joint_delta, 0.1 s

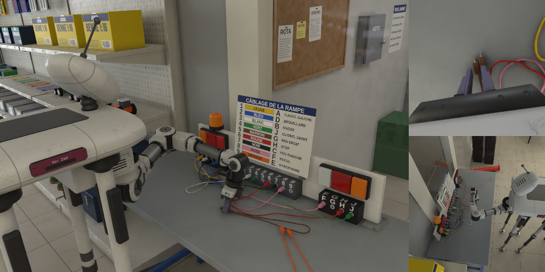R joints -33 98 94 117 -99 -97 164, 612 -135 24, -9 24 -97, 93 38 1, 20. Torso joints 635. Base. Camera -261 -979 800, 63 69 -35, 72 -69 -6

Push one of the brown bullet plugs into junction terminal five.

R499496507499501500503480 B500500500
